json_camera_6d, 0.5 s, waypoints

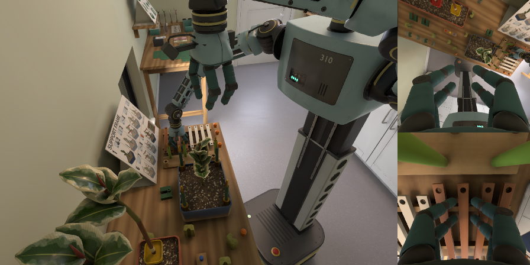R -109 66 1176, 6 76 65, -99 12 -5, 24, tips 18 -20 131, 19 20 131, -19 20 131, -19 -20 131. L 27 -79 458, 6 76 65, -45 -56 70, 30, tips 19 23 131, 19 -23 131, -19 -23 131, -19 23 131. Base. Camera 834, -6 -76 -65
{"right": {"position": [-0.109, 0.066, 1.176], "rotation": [0.115, 0.644, -0.756, -0.992, 0.117, -0.051], "gripper": 0.024, "thumb": [0.018, -0.020, 0.131], "index": [0.019, 0.020, 0.131], "middle": [-0.019, 0.020, 0.131], "ring": [-0.019, -0.020, 0.131]}, "left": {"position": [0.027, -0.079, 0.458], "rotation": [-0.891, 0.334, -0.308, -0.451, -0.559, 0.696], "gripper": 0.030, "thumb": [0.019, 0.023, 0.131], "index": [0.019, -0.023, 0.131], "middle": [-0.019, -0.023, 0.131], "ring": [-0.019, 0.023, 0.131]}, "base": [0.000, 0.000, 0.000]}

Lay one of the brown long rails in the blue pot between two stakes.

{"right": {"position": [-0.109, 0.068, 1.178], "rotation": [0.115, 0.644, -0.756, -0.992, 0.117, -0.051], "gripper": 0.026, "thumb": [0.018, -0.021, 0.131], "index": [0.019, 0.021, 0.131], "middle": [-0.019, 0.021, 0.131], "ring": [-0.019, -0.021, 0.132]}, "left": {"position": [0.027, -0.079, 0.458], "rotation": [-0.891, 0.334, -0.309, -0.451, -0.559, 0.696], "gripper": 0.030, "thumb": [0.019, 0.023, 0.130], "index": [0.019, -0.023, 0.132], "middle": [-0.019, -0.023, 0.132], "ring": [-0.019, 0.023, 0.131]}, "base": [0.000, 0.000, 0.000]}
